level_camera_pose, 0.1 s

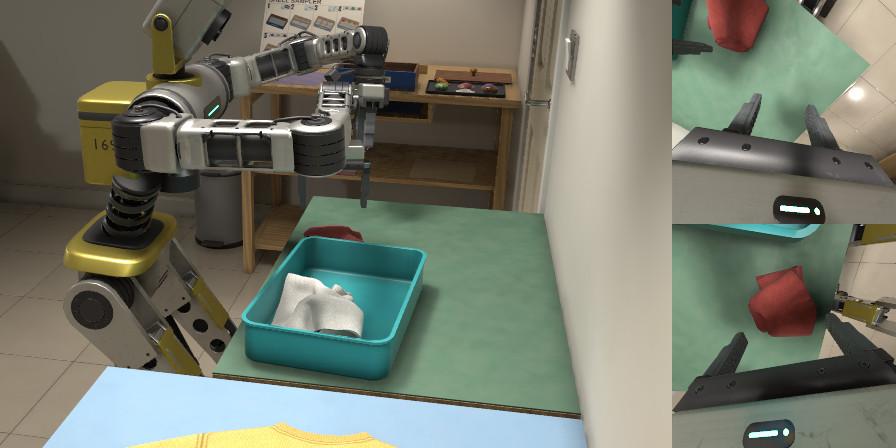R 7 567 1534, 0 100 0, -100 0 -9, 110. L 72 490 1712, -3 98 -17, -19 16 97, 61. Base. Camera 1473, 1 37 93, 100 -2 0
R502642634500600500400500491110 L518623678497598483481516597061 B500500500

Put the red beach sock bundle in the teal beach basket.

R502646634500600500400500494110
